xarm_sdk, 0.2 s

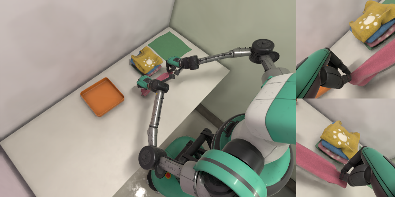R 546 -216 105, 9 -1 -100, 99 -6 9, 0, tips 14 38 125, 17 51 126, 7 45 63, -10 43 56, -22 42 51. L 561 -16 102, 8 -1 -100, -99 13 -8, 0, tips 14 -39 125, 17 -51 126, 6 -45 63, -10 -43 56, -22 -42 51. Base. Camera 231 420 992, 26 -39 -88, -71 -69 10
right.set_servo_cartesian([546.2, -216.3, 105.0, 174.8, 0.4, 86.8])
right.set_gripper_position(0)
right.move_thumb(14.3, 38.3, 125.4)
right.move_index(16.7, 51.1, 125.6)
right.move_middle(6.7, 44.8, 62.8)
right.move_ring(-10.4, 42.6, 56.0)
right.move_little(-21.8, 41.5, 51.1)
left.set_servo_cartesian([560.6, -15.6, 101.7, -175.2, -0.2, -97.3])
left.set_gripper_position(0)
left.move_thumb(14.3, -38.7, 124.7)
left.move_index(17.1, -51.4, 125.7)
left.move_middle(6.4, -44.9, 62.9)
left.move_ring(-10.1, -43.3, 55.9)
left.move_little(-21.8, -41.7, 50.5)
base.move(0.0, 0.0, 0.0)

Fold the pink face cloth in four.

right.set_servo_cartesian([556.0, -216.8, 102.6, 172.2, 0.2, 88.2])
right.set_gripper_position(1)
right.move_thumb(19.3, 74.2, 107.9)
right.move_index(23.6, 18.3, 106.4)
right.move_middle(6.7, 44.9, 62.7)
right.move_ring(-10.6, 43.0, 55.8)
right.move_little(-21.4, 41.5, 51.1)
left.set_servo_cartesian([570.6, -16.3, 99.5, -172.4, -0.2, -98.8])
left.set_gripper_position(4)
left.move_thumb(18.8, -70.8, 108.8)
left.move_index(23.1, -19.1, 107.1)
left.move_middle(6.4, -44.9, 62.8)
left.move_ring(-10.1, -43.7, 55.4)
left.move_little(-21.1, -40.9, 51.2)
base.move(0.1, 0.0, 0.0)
